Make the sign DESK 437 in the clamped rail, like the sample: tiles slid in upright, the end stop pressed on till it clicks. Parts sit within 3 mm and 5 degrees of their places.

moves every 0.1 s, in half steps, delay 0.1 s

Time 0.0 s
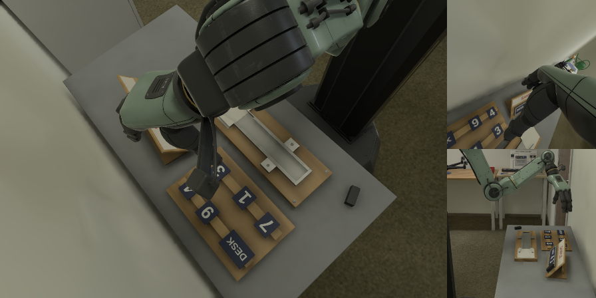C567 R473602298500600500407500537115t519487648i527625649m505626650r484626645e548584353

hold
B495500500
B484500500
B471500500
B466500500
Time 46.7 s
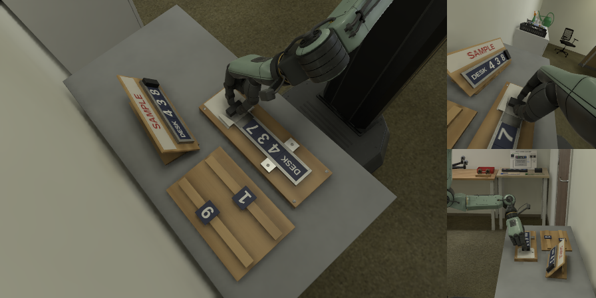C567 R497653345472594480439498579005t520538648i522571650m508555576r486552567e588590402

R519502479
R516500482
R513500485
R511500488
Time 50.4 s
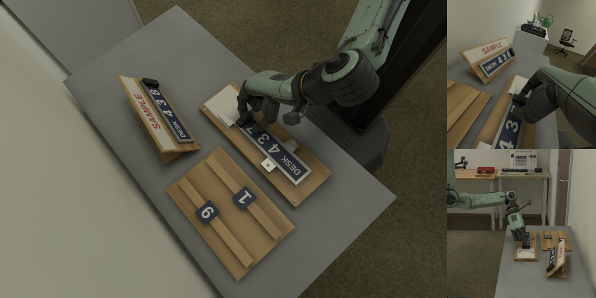C567 R505652334471594481439497579013t520533648i521578650m508553589r487549579e584591398

hold
Ri499502501
R500514497
R500504497i499503501
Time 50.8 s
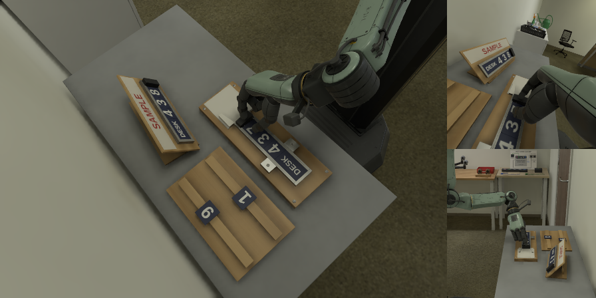C567 R505652334470594481439497579013t520533648i521578650m508553589r487549579e584591398

R500492497i499503501
R500482500i499502501
R501482501
R501492501i500498499
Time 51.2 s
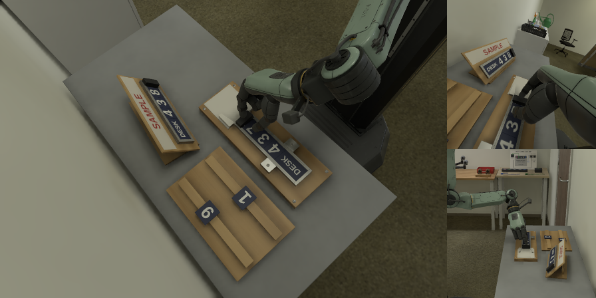C567 R505650333472594480439498579014t520533648i520581651m508553589r487549579e584591398

R500500500
hold
hold
hold
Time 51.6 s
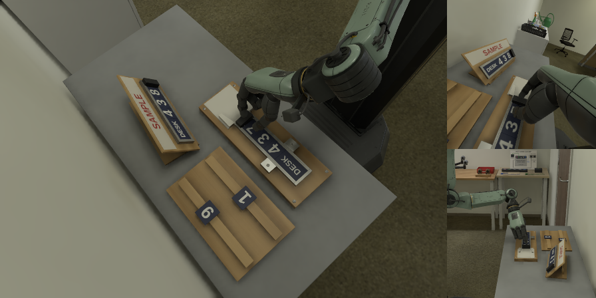C567 R505649333472594480439499579013t520533648i520579650m508553589r487549579e584591398

R500484500t500496500i500504500
R501464499t500492500i499508500
R509442490t500490500i499511500
R517426481t500489500i499511500
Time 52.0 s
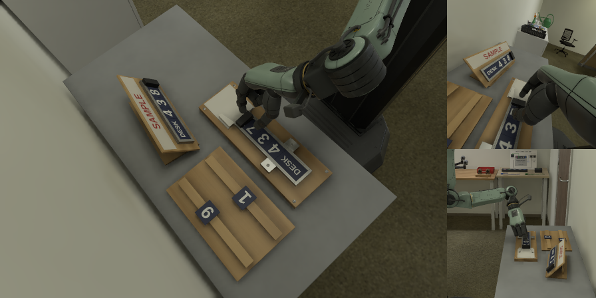C567 R506644333472594480439499579022t520528649i520584650m508553589r487549579e584591398

R526420467t500490500i500509500
R533426460t500494500
R528446466
R518466476t500499500
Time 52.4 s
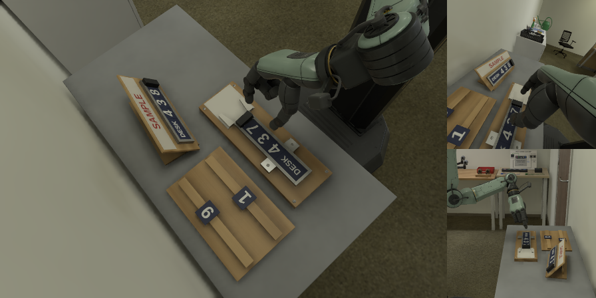C567 R512628326472594480439498579037t520517649i520595650m508553589r487549579e582591395

R509482487
hold
hold
hold
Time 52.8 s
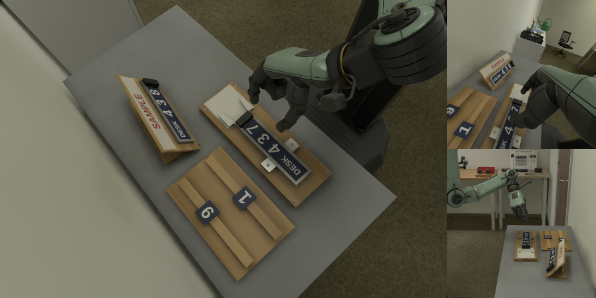C567 R513624324472594480439498579038t520516649i520595650m508553589r487549579e581591392

hold
hold
hold
hold
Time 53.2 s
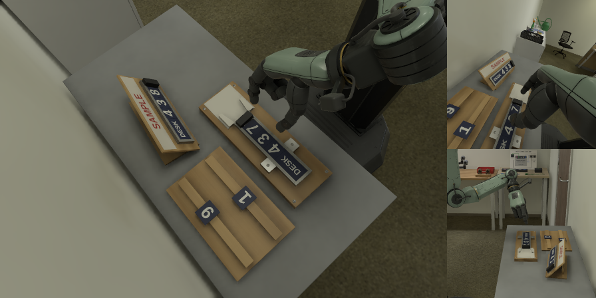C567 R513624324472594480439499579038t520516649i520595650m508553589r487549579e581591392

hold
hold
hold
hold
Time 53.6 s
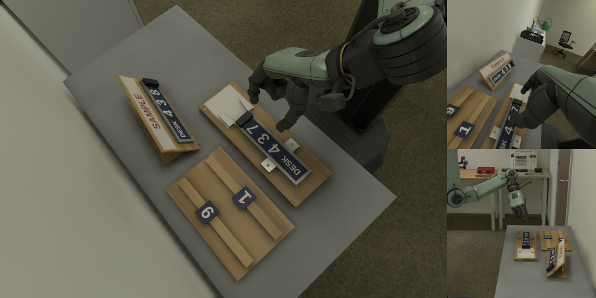C567 R513624324472594480439499579038t520516649i520595650m508553589r487549579e581591392

done
